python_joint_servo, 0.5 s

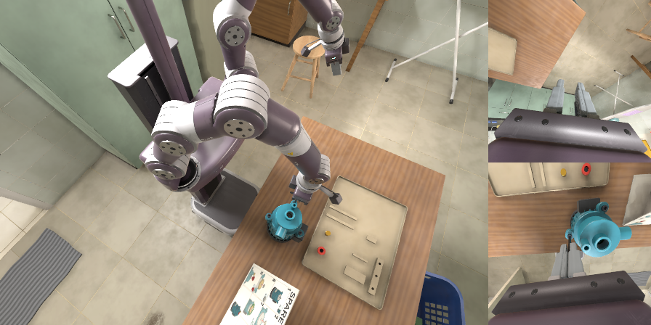R joints -23 26 21 99 0 33 -163, 419 -33 273, 0 0 -100, 11 -99 0, 5. L joints 42 -7 17 124 -1 20 -20, 328 430 420, 32 30 -90, -38 91 16, 24. Torso joints 814. Base. Camera 395 -318 1004, -25 37 -89, 86 51 -3
right.servo_j([-0.408, 0.458, 0.361, 1.735, 0.002, 0.582, -2.850])
right.gripper.move(0.005)
left.servo_j([0.728, -0.122, 0.298, 2.165, -0.016, 0.347, -0.349])
left.gripper.move(0.024)
torso.move(0.814)
base.move(0.000, 0.000, 0.000)

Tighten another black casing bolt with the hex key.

right.servo_j([-0.402, 0.456, 0.370, 1.732, 0.008, 0.580, -1.939])
right.gripper.move(0.000)
left.servo_j([0.728, -0.122, 0.298, 2.164, -0.017, 0.347, -0.348])
base.move(0.000, 0.000, 0.001)
